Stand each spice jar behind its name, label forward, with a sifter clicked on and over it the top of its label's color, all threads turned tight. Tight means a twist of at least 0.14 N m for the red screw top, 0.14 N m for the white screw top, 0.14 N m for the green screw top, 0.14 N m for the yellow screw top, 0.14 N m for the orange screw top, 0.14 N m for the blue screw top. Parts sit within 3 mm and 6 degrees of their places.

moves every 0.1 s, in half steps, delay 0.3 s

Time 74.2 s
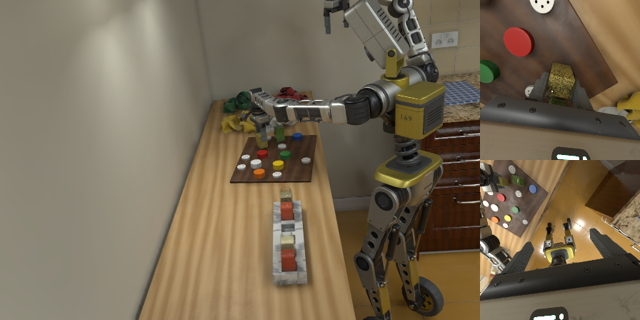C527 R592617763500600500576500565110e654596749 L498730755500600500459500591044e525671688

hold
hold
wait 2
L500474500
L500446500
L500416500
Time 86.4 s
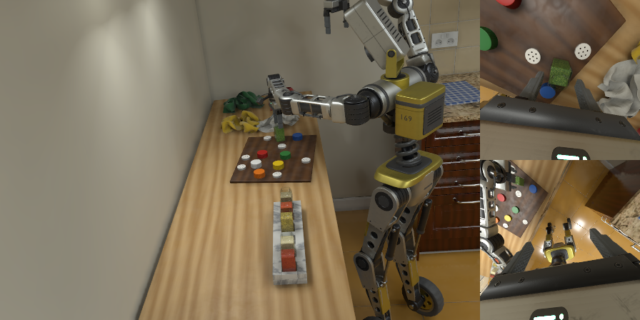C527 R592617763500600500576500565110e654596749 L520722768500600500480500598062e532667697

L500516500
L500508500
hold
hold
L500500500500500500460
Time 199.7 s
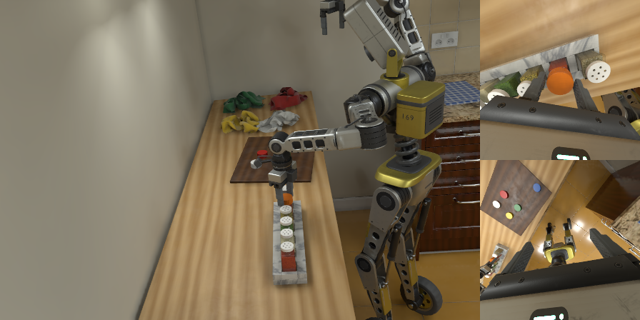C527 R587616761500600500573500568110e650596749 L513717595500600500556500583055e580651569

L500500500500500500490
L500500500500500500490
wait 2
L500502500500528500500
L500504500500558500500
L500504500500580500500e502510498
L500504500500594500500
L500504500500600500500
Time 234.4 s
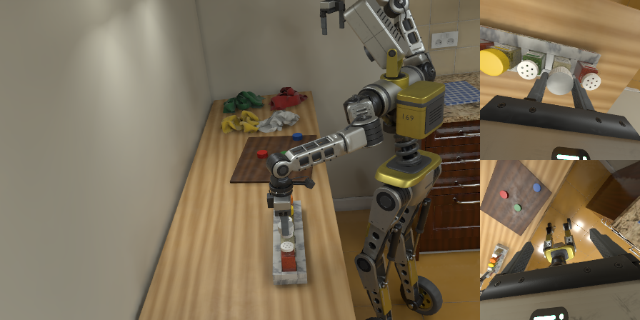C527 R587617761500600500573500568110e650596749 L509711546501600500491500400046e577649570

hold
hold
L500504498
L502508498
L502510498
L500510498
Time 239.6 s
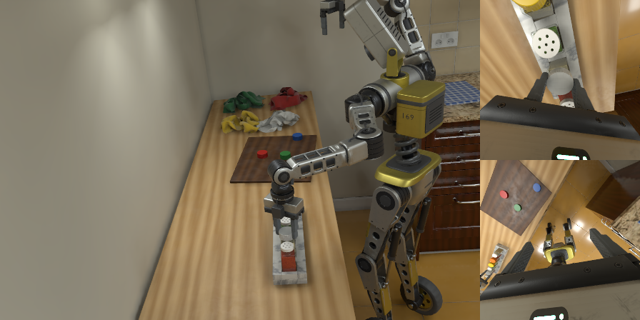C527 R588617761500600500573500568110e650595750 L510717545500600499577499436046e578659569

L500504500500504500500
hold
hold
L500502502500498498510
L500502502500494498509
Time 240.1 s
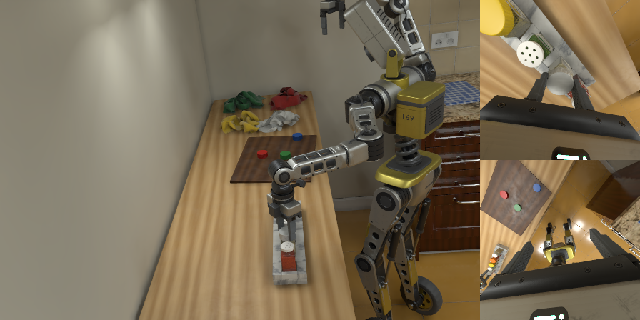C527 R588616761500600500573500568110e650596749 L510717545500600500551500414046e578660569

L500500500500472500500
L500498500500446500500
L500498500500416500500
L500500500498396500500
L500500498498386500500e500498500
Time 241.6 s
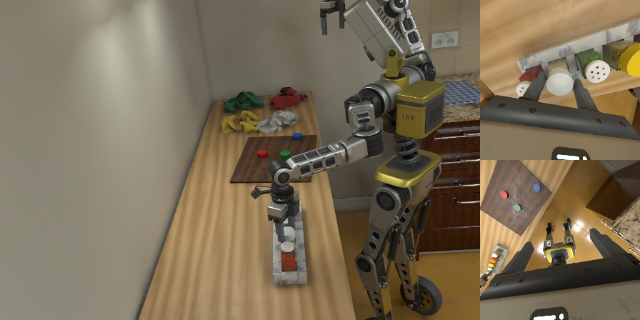C527 R588617761500600500573500568110e650596749 L510717546501600500548500588055e577657569

L500500500500478500460
L500500498500490500460
L500500500500496500460
L500500500500498500490
L500500500500500500490
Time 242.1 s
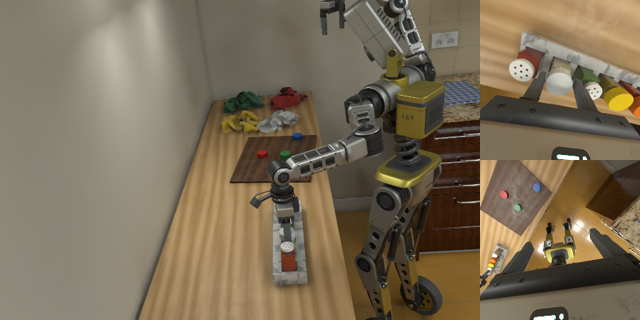C527 R587616761500600500573500568110e650596749 L510717546501600500494500600046e577656569

L500500500500502500490
hold
hold
hold
L500502500500526500500
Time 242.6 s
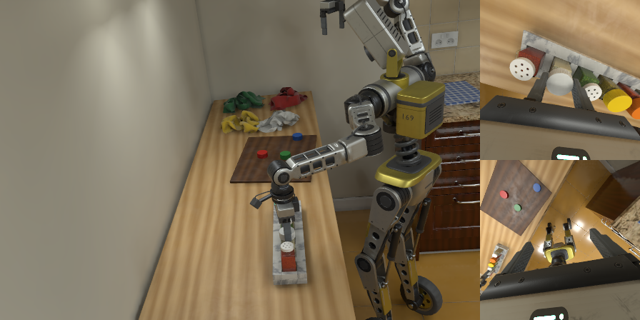C527 R587617761500600500573500568110e650596749 L510717546501600500493500600046e577656569

L500504500500556500500e504508501
L500504500500578500500
L500504500500592500500
L500504500500600500500e502510498
L500504500500602500500
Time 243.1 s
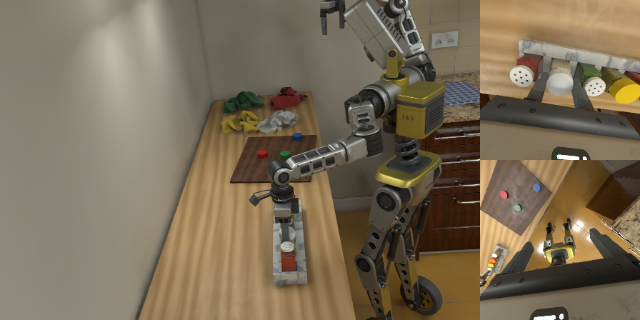C527 R588617761500600500573500568110e650596749 L510717546501600500520500598046e577657569

L500504500502600500500
L500504500502600500500
L500504500500600500500e502508498
Re500500500 L500504500502598500500
L500504500502582500500
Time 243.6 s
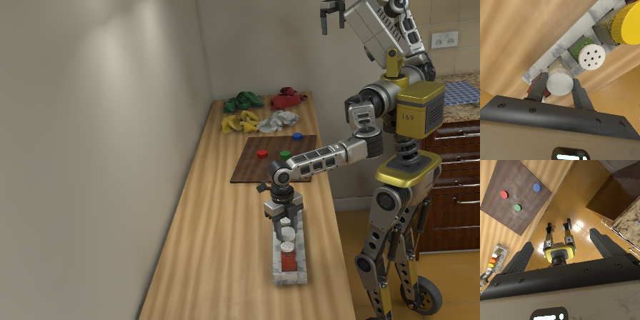C527 R588617761500600500573500568110e650596749 L510717546501600500590499544046e577658569

L500504500502564500500
L498504500502546500500
L500504502502534500500
L500504502502526500500
L500504502502520500500
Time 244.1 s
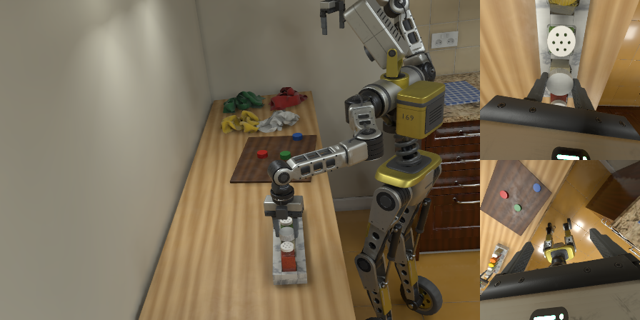C527 R588616761500600500573500568110e650596749 L510717545501600499596499470046e578659569

L500504502502514500500
L500504502502510500500
L498504502502508500500
L498504502502508500500
L500504502502506500500
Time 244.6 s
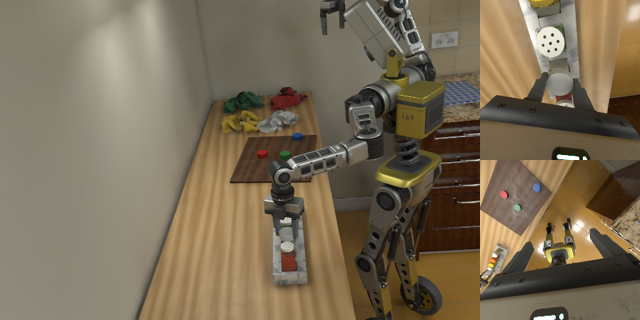C527 R588617761500600500573500568110e650596749 L510717545500600499588499453046e578659569

L500504502502506500500
L500504502502508500500
L498504502502508500500
L498504502502508498500
L498504502502506500500
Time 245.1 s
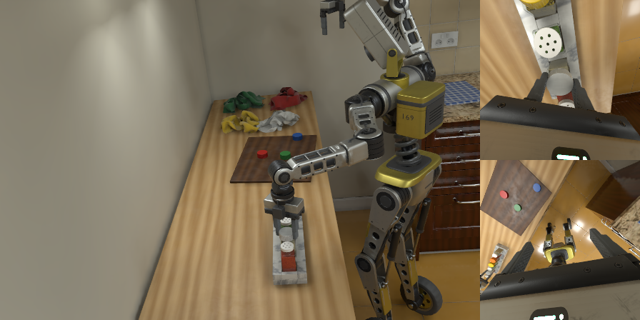C527 R588617761500600500573500568110e650596749 L510717545500600499585499448046e578659569

L500504502502506500500
L500504502502508500500
L498504502502514500500
L498504502502518498500
L500500500500498500500
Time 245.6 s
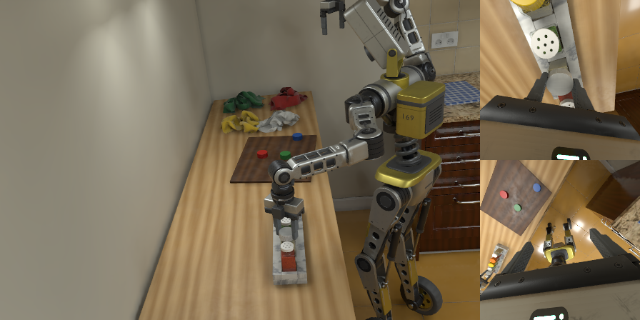C527 R588617761500600500573500568110e650596749 L510717545500600499582499443046e578659569

hold
hold
hold
L500500500500500500500
L500500500500500500510
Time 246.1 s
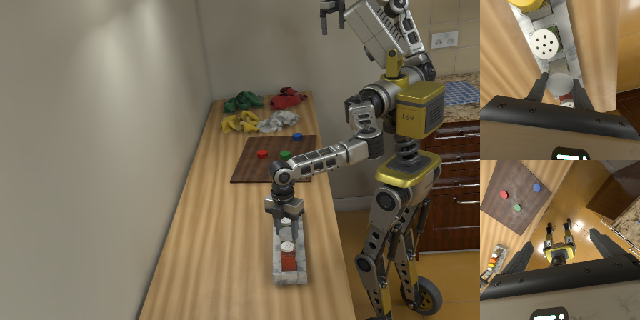C527 R588616761500600500573500568110e650596749 L510717545500600499582499442046e578659569

L500500500500500500509
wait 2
L500498500
L500478502
L499456508500498500510
L498454528500492500500
L495466552500486500500e510492499
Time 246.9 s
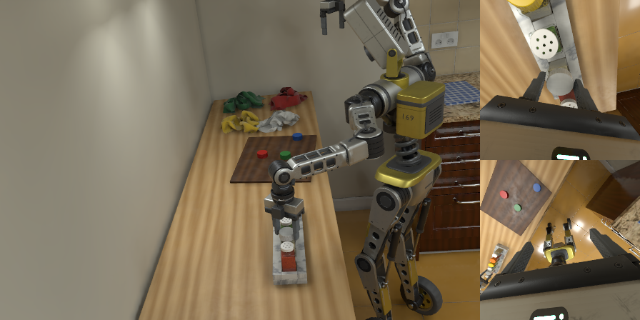C527 R587617761500600500573500568110e650596749 L510717545500600499582499442055e578658569

Re500500500 L493482582500478500500
L491494608500470500500
L493502624500466500500
L492502632500464500500
L496502635502462500500
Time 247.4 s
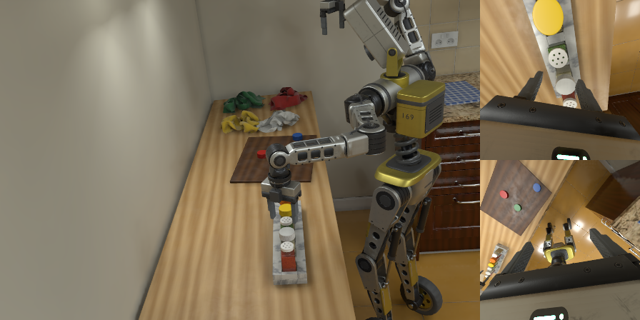C527 R587616761500600500573500568110e650595750 L509708556500600499587499451065e580655569

L498502635502462500500
L498502635502464500500e457500506
L500502635502464500500e444504511
L502502633500462500500e433506515
L506502634500462500500
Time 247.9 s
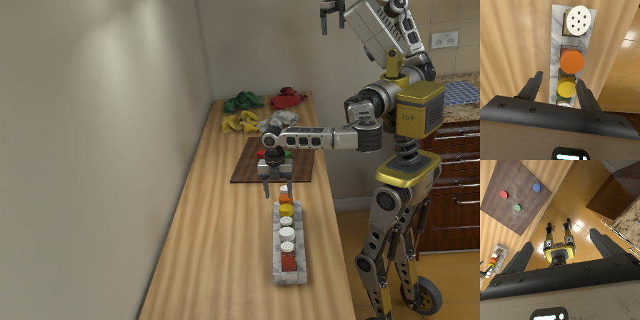C527 R587616761500600500573500568110e650596749 L507708592500600498598499482065e576653569

L506506634502464502500
L508514632502464500500
L511522631502462500500
L512526631500462500500
L513528629500464500500
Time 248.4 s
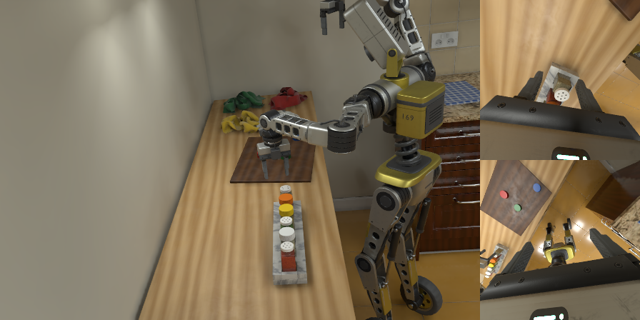C527 R587617761500600500573500568110e650596749 L508709628500600498599500516065e556654575

L515530629502464500500
L517530629502464502500
L519528630500464502500
L521528630500466500500e437532619
L523528630502466500500
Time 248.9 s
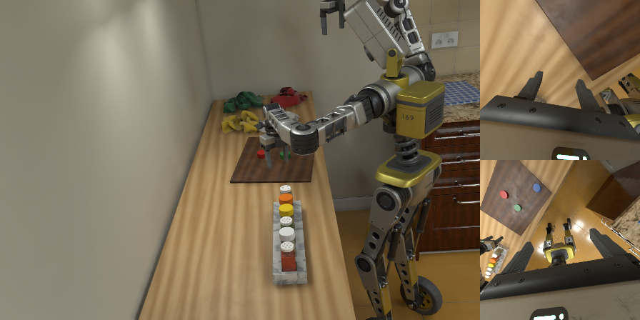C527 R587617761500600500573500568110e650596749 L512716664501600499588500548065e530661595

L523526628502466502500
L526528623502466500500
L524526608502470500500
L520524590500476500500
L513524564500484500500
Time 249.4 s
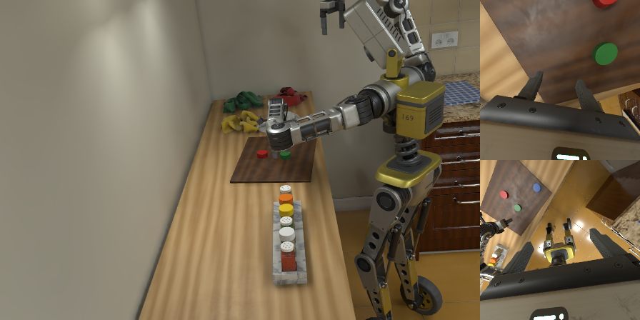C527 R587616761500600500573500568110e650596749 L518724699500600498568501573065e514671628

L508524542502490500500
L505516521502494502500
hold
hold
hold
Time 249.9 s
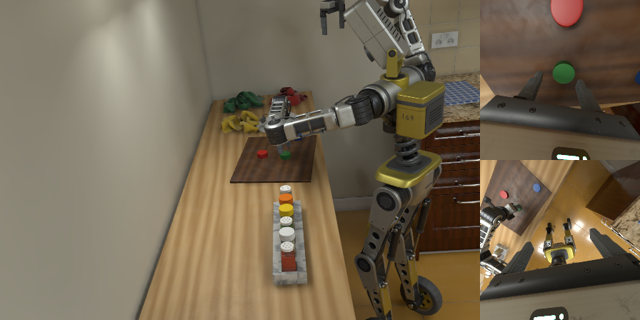C527 R587617761500600500573500568110e650596749 L522730721501600499552501585065e514676650

hold
L498510500
L496522501
L498528502
L500528502
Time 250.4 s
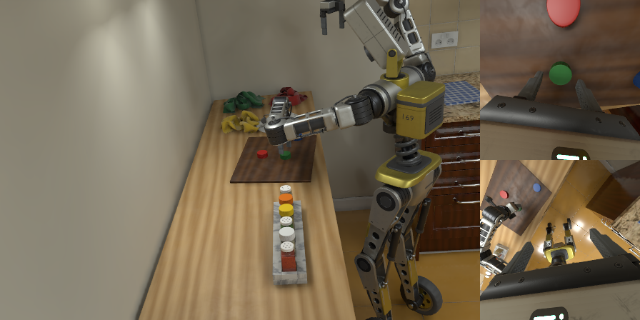C527 R587617761500600500573500568110e650596749 L523731721500600499552501586065e514677650

L500522500
L500516500
L500508500
L500504500
hold
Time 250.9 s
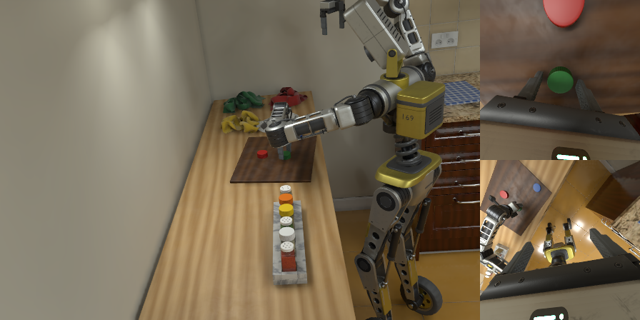C527 R587617761500600500573500568110e650596749 L522738722500600499552501586065e515679651

L498500500500500500460
L500500500500500498460
L500500500500500498460
L500500500500500500490
L500500500500500502490
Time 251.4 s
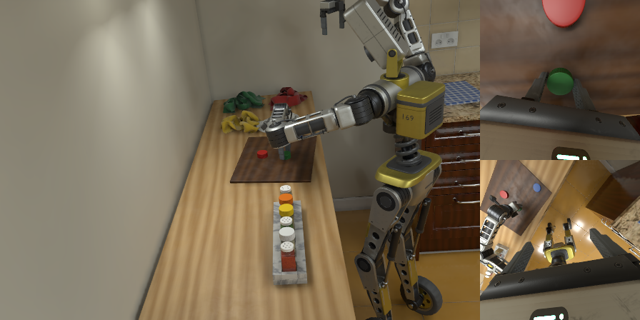C527 R587617761500600500573500568110e650596749 L522739722500600499552501586046e515680651

L500500500500500500490
hold
hold
hold
hold
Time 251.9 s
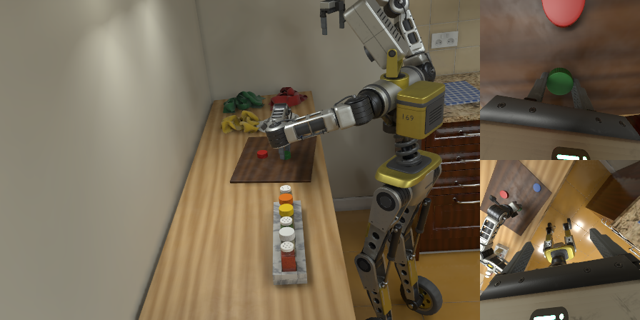C527 R587617761500600500573500568110e650596749 L522739722500600499552501586046e515680651

L499478494502496500500
L496454485502490500500
L491450462502476500500
L485460435500462500500
L478466406500446500500
L475466388498434498500
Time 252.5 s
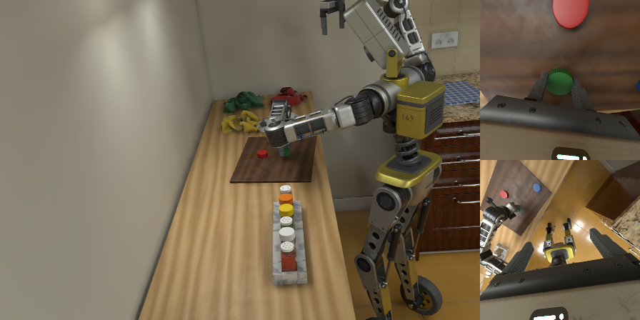C527 R587617761500600500573500568110e650596749 L521732719500600500547500588046e514678648

L474466377498428498500
L477466376498426500500
L479466376498424500500
L480466376500424500500
L483468375500426500500
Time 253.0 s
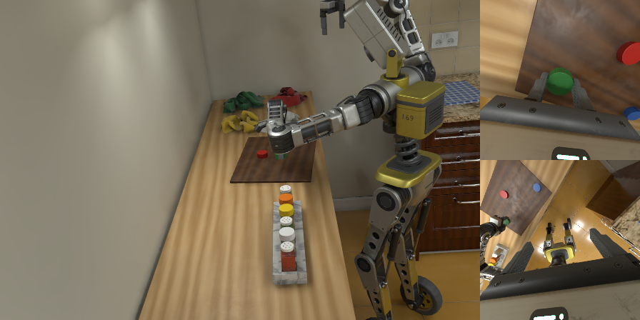C527 R587617761500600500573500568110e650596749 L515723691500600501491500600046e516672622

L485466375498426498500
L484466377498426498500
L487466375498424500500e591466424
L489468373498424500500e596474432
L491470374500424500500e599476443
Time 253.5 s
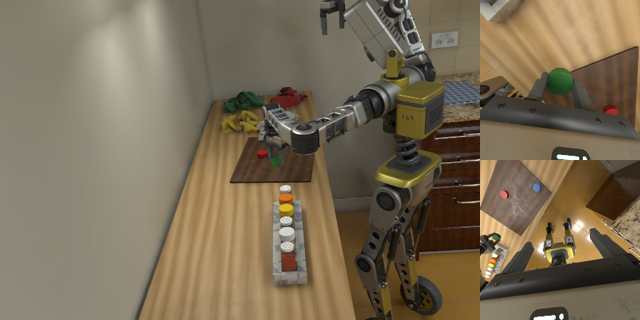C527 R587616761500600500573500568110e650596749 L510714657501600501428500570046e532660592

L493480372498424500500e593478456
L495490370498424500500e587482467
L497496370498422500500e582484475
L499498371500422500500e571488483
L501496371500422500500e564486489
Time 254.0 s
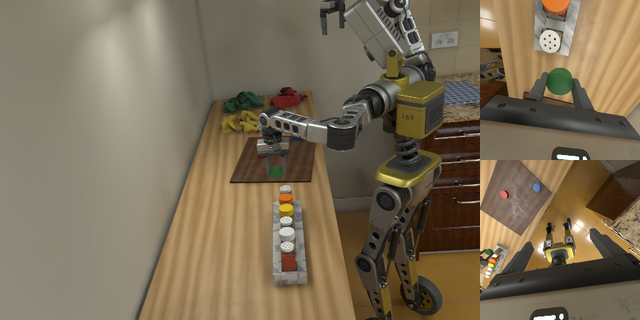C527 R587617761500600500573500568110e650596749 L508706623500600500400500504046e558652574

L504496369498422500500e551490493
L507498372498424500500e543492496
L509498378498426500500e531494498
L509498392498436500500e516494500
L508502410498446500500e510500499
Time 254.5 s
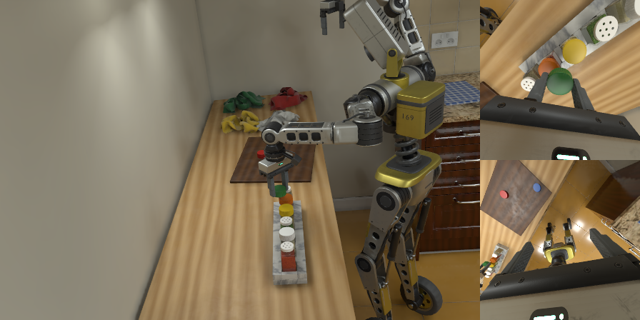C527 R587617761500600500573500568110e650596749 L508706587500600501424501436046e577649570

L505508436498462500500
L503514460498476500500
L501512480500488500500
hold
hold
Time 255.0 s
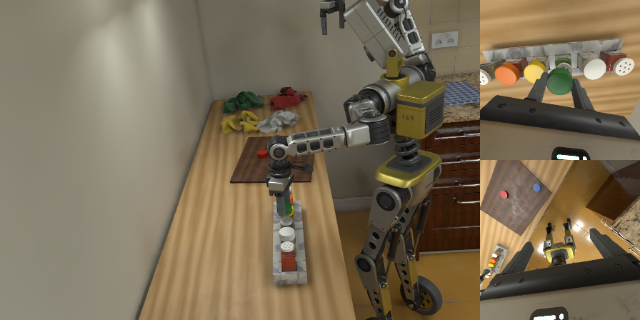C527 R587616761500600500573500568110e650596749 L510707563501600500464501407046e582648570

hold
L502502502
L501506504
L501508504
L502510502
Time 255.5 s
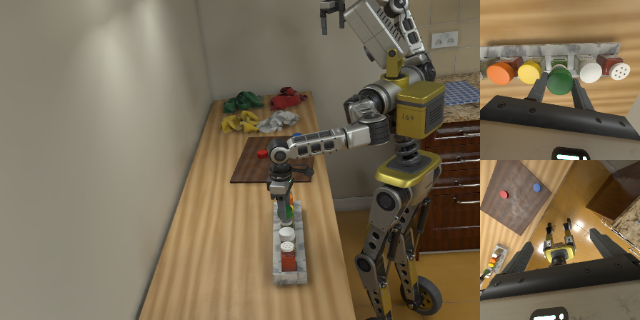C527 R587617761500600500573500568110e650596749 L510708561500600500468501405046e582649569

L502512500
L500512500
L500510500
L500510500
L500512500
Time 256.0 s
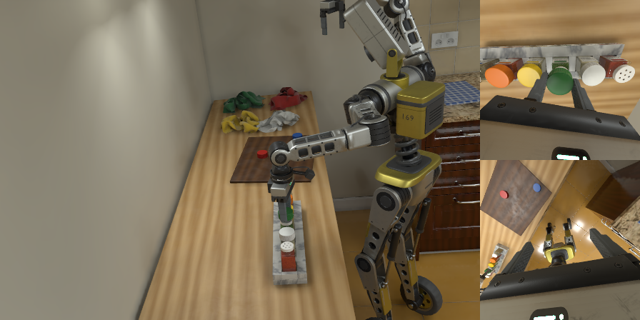C527 R587617761500600500573500568110e650596749 L511710562500600501467501405046e582649569

L500512500
L500512500
L500516500
L498500500
L500500500
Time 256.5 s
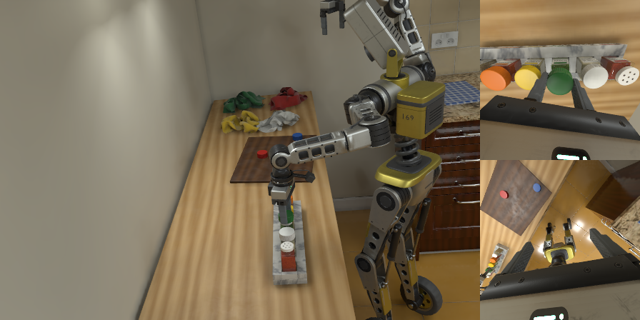C527 R588617761500600500573500568110e650596749 L511713562500600500467500405046e582650569

hold
hold
hold
hold
L500494500
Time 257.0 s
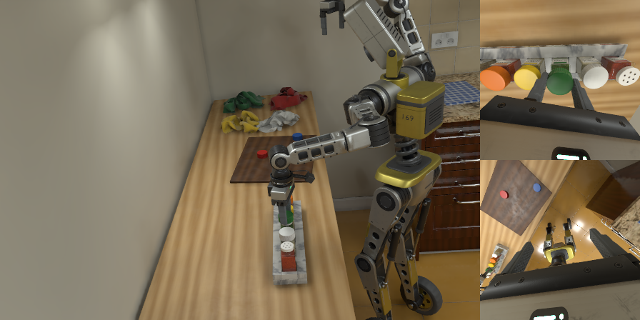C527 R587617761500600500573500568110e650596749 L511713562501600501467501405046e582650569

L500488500
L500484500
L500486500
L500492500
hold
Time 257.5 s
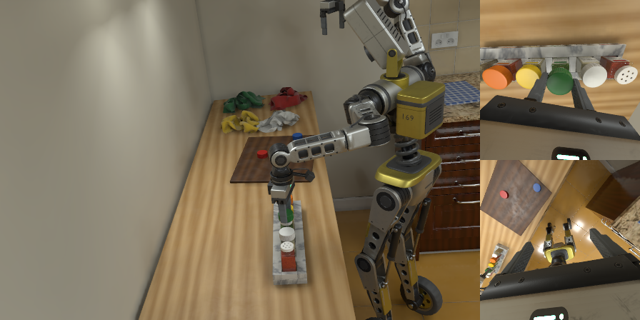C527 R587617761500600500573500568110e650596749 L511711562500600500467501405046e582649569

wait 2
L500502500
L500506500
L500510500
L498510500
L498510500
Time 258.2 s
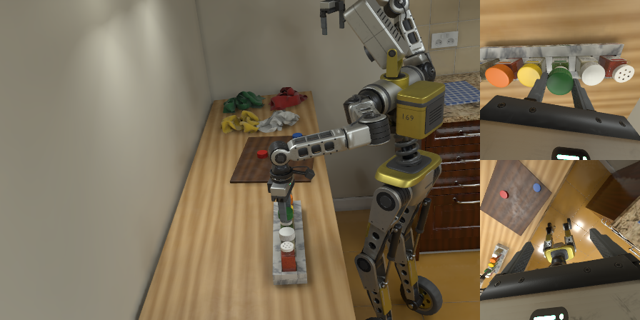C527 R587617761500600500573500568110e650596749 L511710562500600500467501405046e582648569

L500510500
L500510500
L500510498
L500512500
L500512500
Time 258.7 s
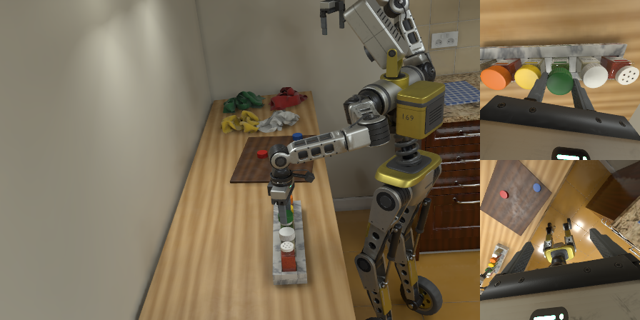C527 R587617761500600500573500568110e650596749 L511713562500600501467501405046e582649569

L500510500
L500510500
L500510500
L500510500
L500512500
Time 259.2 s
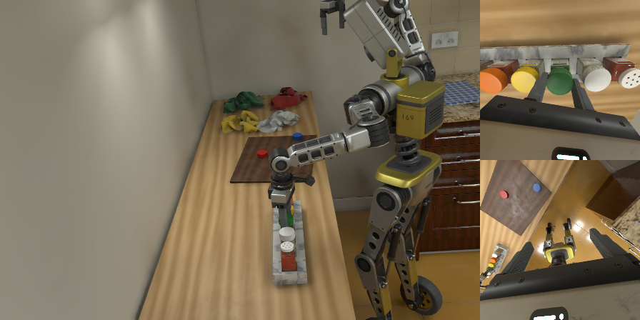C527 R587617761500600500573500568110e650596749 L511716562500600500467501405046e582650569

L500500500
hold
hold
hold
hold
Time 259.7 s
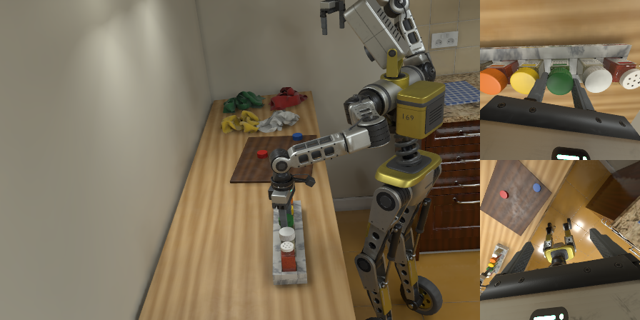C527 R587617761500600500573500568110e650596749 L511716562500600501467501405046e582650569

hold
L500504500500526500500
L500506500500558500500
L500506500500586500500e500512498
L500506500500606498500
L500506500500614500500e500512498
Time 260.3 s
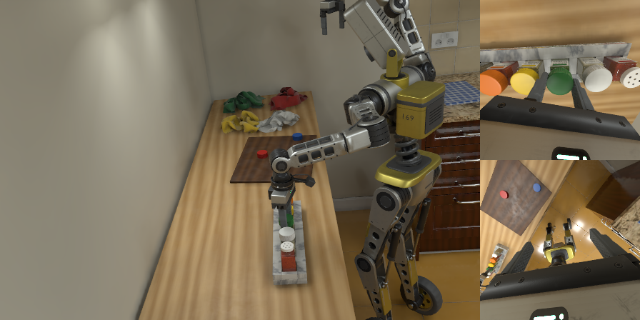C527 R588616761500600500573500568110e650596749 L511716562500600501461501408046e582650569

L500506500500616500500
L500506502500616500500e502514498
L500506502500616500500
L500506502500616500500
L500506502500616500500e504514499
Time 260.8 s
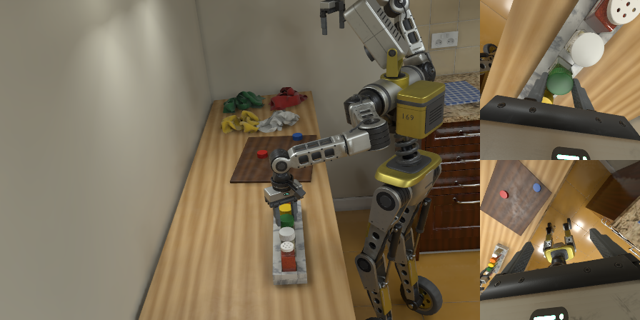C527 R588617761500600500573500568110e650596749 L511716562500600500403500478046e582652569

L500506502500616500500
L500506500502616500500
L500506500502618498500e502506500
Re500500500 L500506502500618498500
L500506502500616500500e502512498
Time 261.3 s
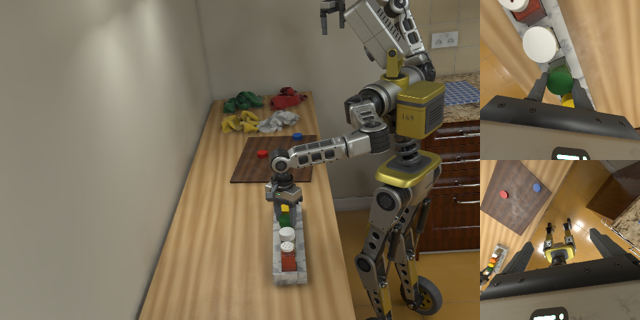C527 R588617761500600500573500568110e650596749 L511716562500600499434501575046e582655569

L502506502502616500500
L502506500502616498500e502508500
Re500500500 L502506500502616498500
L502506500500616498500e502512498
L502506500500616498500
